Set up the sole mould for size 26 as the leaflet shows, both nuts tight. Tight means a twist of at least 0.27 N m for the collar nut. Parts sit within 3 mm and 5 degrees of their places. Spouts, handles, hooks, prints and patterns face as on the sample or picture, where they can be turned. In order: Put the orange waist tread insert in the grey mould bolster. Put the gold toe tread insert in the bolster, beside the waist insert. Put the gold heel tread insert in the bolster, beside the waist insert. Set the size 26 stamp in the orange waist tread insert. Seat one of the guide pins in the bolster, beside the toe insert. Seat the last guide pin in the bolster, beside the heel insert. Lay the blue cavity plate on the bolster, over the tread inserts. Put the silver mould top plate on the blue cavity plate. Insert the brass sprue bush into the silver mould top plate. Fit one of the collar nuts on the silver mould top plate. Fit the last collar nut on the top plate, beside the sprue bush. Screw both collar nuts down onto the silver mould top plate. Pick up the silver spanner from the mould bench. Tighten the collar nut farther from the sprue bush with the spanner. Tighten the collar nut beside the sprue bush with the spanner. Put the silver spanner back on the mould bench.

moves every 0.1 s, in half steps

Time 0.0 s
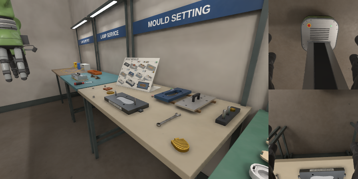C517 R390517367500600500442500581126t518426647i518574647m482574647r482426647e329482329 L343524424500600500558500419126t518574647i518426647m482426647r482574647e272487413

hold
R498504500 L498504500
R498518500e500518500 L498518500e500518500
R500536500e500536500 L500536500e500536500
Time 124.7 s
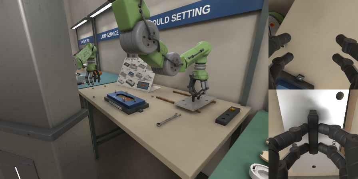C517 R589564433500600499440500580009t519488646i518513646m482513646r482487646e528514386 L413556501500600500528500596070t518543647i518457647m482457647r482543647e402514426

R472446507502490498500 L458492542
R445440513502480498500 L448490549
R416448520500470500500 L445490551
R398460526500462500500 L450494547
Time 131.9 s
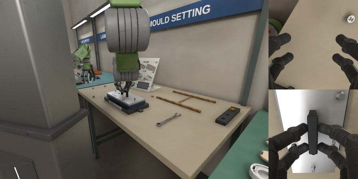C517 R478558445500600500421500438014t519485646i518515646m482515646r482485646e487515371 L399556516500600500528500596070t518543647i518457647m482457647r482543647e397510441

Rt500499500i500502500m500502500r500499500
Rt500496500i500505500m500505500r500496500
Rt500494500m500505500r500495500
hold
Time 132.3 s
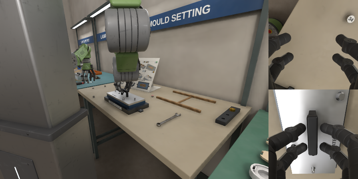C517 R478559445500600499421500438023t519480647i518519646m482519646r482481646e488516371 L399556516500600500528500596070t518543647i518457647m482457647r482543647e397510441

Rt500498500
Rm500501500
Ri500501500
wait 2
R502476498t500495500i500505500m500505500r500495500
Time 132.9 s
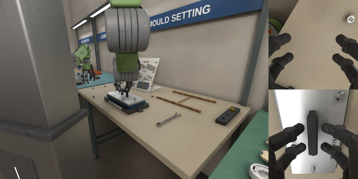C517 R478558445500600499421499438026t519479647i518521646m482521646r482479646e488516371 L399556516500600500528500596070t518543647i518457647m482457647r482543647e397510441

R506454497
R524440494500506500500e504460500 Le500500502
R549444491500516500500t500499500
R584464512500526500500e513460513 Le500500502
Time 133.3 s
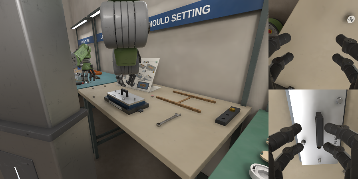C517 R485547444500600500417500444035t519474647i518525646m482525646r482474646e488509371 L399556516500600500528500596070t518543647i518457647m482457647r482543647e397510441

R610490534500532500500e520478538
R624504541500534500500e526494546
R631512528500534498500e532502539
R635514501500534498500e534504521
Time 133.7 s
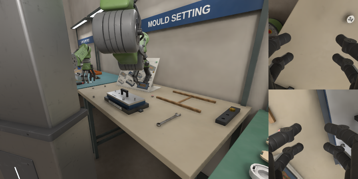C517 R510548451499600499406499466035t519474647i518526646m482525646r482474646e494506378 L399556517500600500528500596070t518543647i518457647m482457647r482543647e397511441

R635512479502534498500e533508505 Le500494502
R631512462502534498500e532510497
R630512454502534498500e534506497
R627516446500536498500
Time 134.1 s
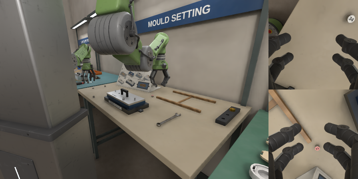C517 R537551443499600500401499489035t519474647i518526646m482525646r482474646e501507378 L399556516500600500528500596070t518543647i518457647m482457647r482543647e397510441

R625514442500536498500
R621514436500538498500
R618514429500538498500
R611516421500540498500
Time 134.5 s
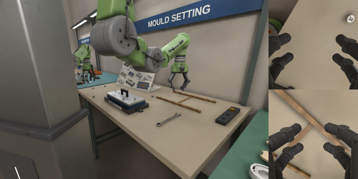C517 R562554430499600500401499516035t519474647i518526646m482525646r482474646e508508376 L399556516500600500528500596070t518543647i518457647m482457647r482543647e397510441

R609518415500542498500
R609518417500546498500
R613518425498546496500
R619518439498546496500
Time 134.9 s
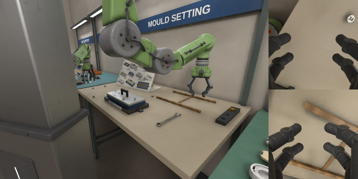C517 R585558414500600500412500547035t519474647i518526646m482525646r482474646e518510375 L399556516500600500528500596070t518543647i518457647m482457647r482543647e397510441

R624516448500544498500
R626516456500542498500
R623514462500540498500
R607514468500534496500
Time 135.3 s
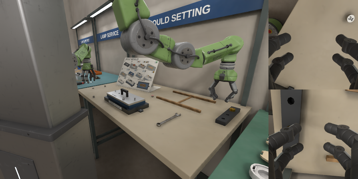C517 R611562405499600500429499570035t519474647i518526646m482525646r482474646e537505376 L399556516500600500528500596070t518543647i518457647m482457647r482543647e397510441

R588514472500528496500
R562516480500520496500
R541516488502514498500
R518512496
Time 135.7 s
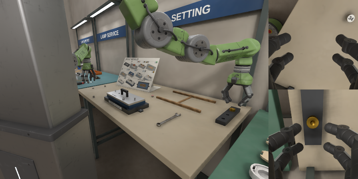C517 R623566401499600500439499579035t519474647i518526646m482525646r482474646e549500376 L399556516500600500528500596070t518543647i518457647m482457647r482543647e397510441

R504502500500502498500
hold
R498496500500500498500
R498500500
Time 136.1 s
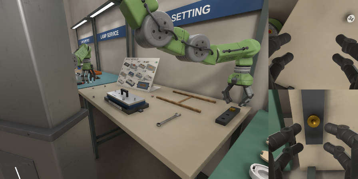C517 R623566401500600500439500579035t519474647i518526646m482525646r482474646e550499376 L399556516500600500528500596070t518543647i518457647m482457647r482543647e397510441

R496514498
R492528499
R494534501
R496528500502502498500
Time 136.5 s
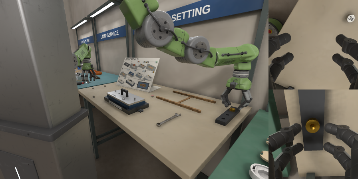C517 R623572401500600500439500579035t519474647i518526646m482525646r482474646e549501376 L399556516500600500528500596070t518543647i518457647m482457647r482543647e397510441

R498516498
hold
R498498498
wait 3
R496496500
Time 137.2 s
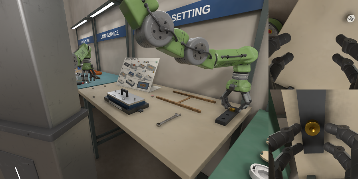C517 R622573401501600500440500580035t519474647i518526646m482525646r482474646e549502376 L399556516500600500528500596070t518543647i518457647m482457647r482543647e397510441

hold
R496496500
hold
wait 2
R498496496498500502500
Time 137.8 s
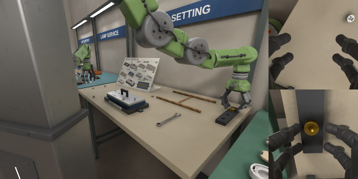C517 R622573402501600500440500580035t519474647i518526646m482525646r482474646e549502376 L399556516500600500528500596070t518543647i518457647m482457647r482543647e397510441

R500498496498498502500t500503500i500498500m500498500r500502500
R500498496t500505500i500496500m500496500r500504500
Rt500505500m500496500r500504500
Rt500505500i500496500m500496500r500504500
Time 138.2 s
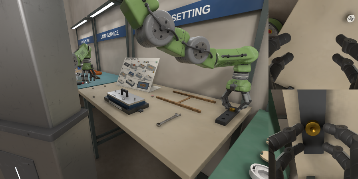C517 R622573401500600500439500579028t519479647i518523646m482522646r482477646e550501377 L399556516500600500528500596070t518543647i518457647m482457647r482543647e397510441

Rt500505500i500496500m500496500r500504500
Rt500505500i500496500m500496500r500504500
Rt500505500i500496500m500496500r500504500
Rt500499500i500501500m500496500r500504500
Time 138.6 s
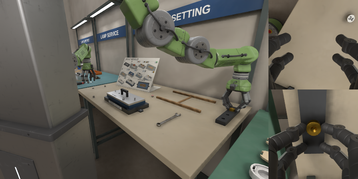C517 R622573401500600500439500579021t519483647i518520647m482518646r482482646e550501377 L399556516500600500528500596070t518543647i518457647m482457647r482543647e397510441

Rt500499499m500496500r500504500
Rm500496500r500504500
Rm500496500r500504500
Rm500496500r500504500
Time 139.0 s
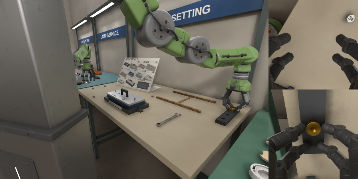C517 R622573401500600500439500579023t519482646i518521646m482513646r482486646e550501377 L399556516500600500528500596070t518543647i518457647m482457647r482543647e397510441

Rm500496500r500504500
Rm500495500r500505500
Rm500495500r500505500
Rm500495500r500505500
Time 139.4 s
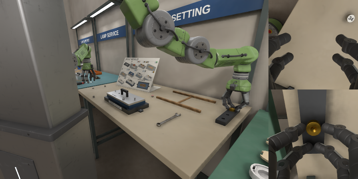C517 R622573401500600500439500579023t519482646i518521646m482508647r482492647e550501377 L399556516500600500528500596070t518543647i518457647m482457647r482543647e397510441

Ri500499500m500499500r500501500
Rt500511497i500484495m500486493r500514493
Rt500520491i500471487m500473483r500527483
Rt500526487i500464480m500466476r500534476
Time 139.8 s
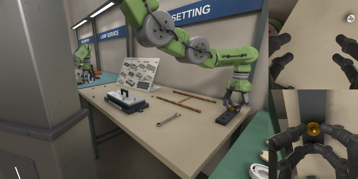C517 R622573401500600500439500579017t519484646i518518646m482505645r482495645e550501377 L399556516500600500528500596070t518543647i518457647m482457647r482543647e397510441

hold
Ri500465481m500467477r500533477
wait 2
R496480498
R494464501
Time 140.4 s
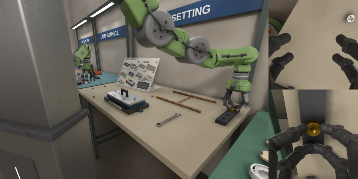C517 R622572401500600500439500579017t519485646i518517646m482505645r482495645e549501376 L399556516500600500528500596070t518543647i518457647m482457647r482543647e397510441

R482450506500496500500
R463444512500490500500
R430452523500482500500
R403466533500474500500
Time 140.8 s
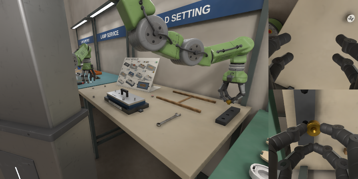C517 R615562404501600500434500575017t519485646i518517646m482505645r482495645e543503376 L399556516500600500528500596070t518543647i518457647m482457647r482543647e397510441

R385478541498468502500
R380484545498466502500
R378488548500466502500
R376488548500464502500
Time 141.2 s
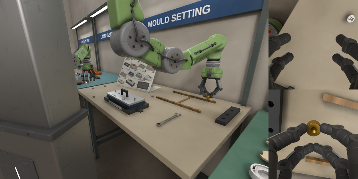C517 R592558414501600500419501558017t519485646i518517646m482505645r482495645e525510376 L399556516500600500528500596070t518543647i518457647m482457647r482543647e397510441

R378488552500464502500
R383488557498462502500
R385488563498462502500
R386488567500464502500e454492506 Le500500502
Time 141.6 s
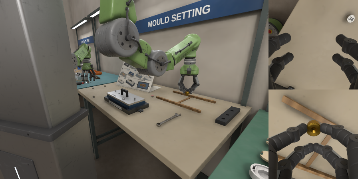C517 R568556425501600499406501535017t519485646i518517646m482505645r482495645e511511376 L399556516500600500528500596070t518543647i518457647m482457647r482543647e397510441

R388490567500466502500
R385490563500466502500
R383488559500466502500
R383488555500466502500
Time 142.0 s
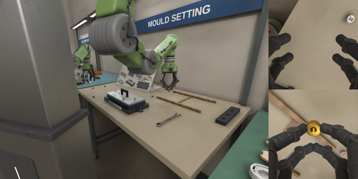C517 R544554439501600499401502511017t519485646i518517646m482505645r482495645e503510377 L399556516500600500528500596070t518543647i518457647m482457647r482543647e397511441

R380490551500468502500
R380490547500468502500
R377488542500468502500
R375488536500468504500
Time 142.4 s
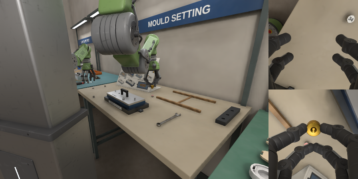C517 R520551450501600499401501488017t519485646i518517646m482505645r482495645e497510379 L399556516500600500528500596070t518543647i518457647m482457647r482543647e397511441

R374490528502468502500
R373490520502466502500
R373488514500466502500
R371488514500466502500
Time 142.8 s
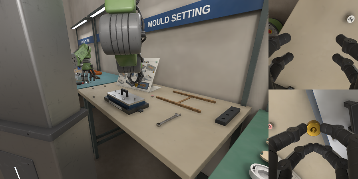C517 R493549455501600500406501465017t519485646i518517646m482505645r482495645e490509381 L399556516500600500528500596070t518543647i518457647m482457647r482543647e397511441

R377496522500466502500
R388508529500468502500
R408524529500474502500
R432538524500480502500
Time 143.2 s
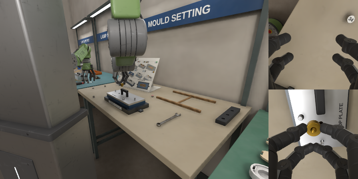C517 R470551461501600499416501445017t519485646i518517646m482505645r482495645e483509388 L399556516500600500528500596070t518543647i518457647m482457647r482543647e397511441

R459542514500488502500
R480536506502494502500
R494522501
R500508498502498502500
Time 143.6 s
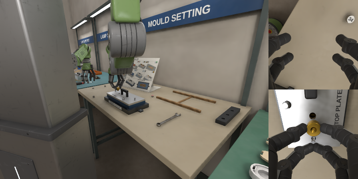C517 R464558463501600500420501440017t519485646i518517646m482505645r482495645e481512389 L399556516500600500528500596070t518543647i518457647m482457647r482543647e397511441

hold
hold
hold
hold
R504498498
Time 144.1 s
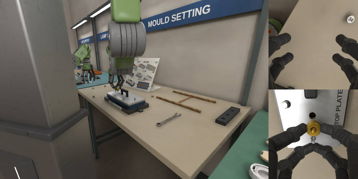C517 R464558463500600500420500440017t519485646i518517646m482505645r482495645e481512389 L399556516500600500528500596070t518543647i518457647m482457647r482543647e397511441

R506500497
hold
hold
hold
R507508487e503496492 Le500500502
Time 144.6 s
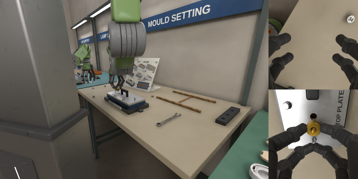C517 R465559463500600500420500440017t519485646i518517646m482505645r482495645e482512389 L399556516500600500528500596070t518543647i518457647m482457647r482543647e397511441

R514516481e506504483
R512512483
hold
hold
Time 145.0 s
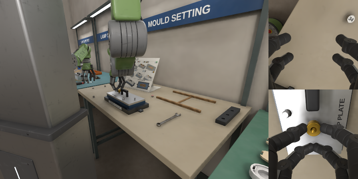C517 R466561461500600500420500440017t519485646i518517646m482505645r482495645e483513386 L399556516500600500528500596070t518543647i518457647m482457647r482543647e397511441

R500500498
hold
hold
R502506498
